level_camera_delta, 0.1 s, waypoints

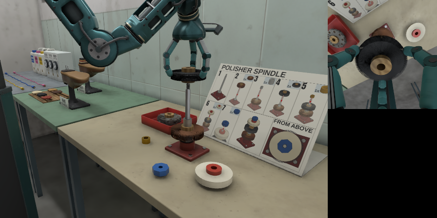R 74 114 731, 0 100 0, -33 0 -94, 98, tips 0 -60 153, 48 28 152, -49 28 152. Base. Camera 389, 0 31 95, 100 1 0

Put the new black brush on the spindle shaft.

R500527499500500500486t500518499i475484496m525484496 B500500500
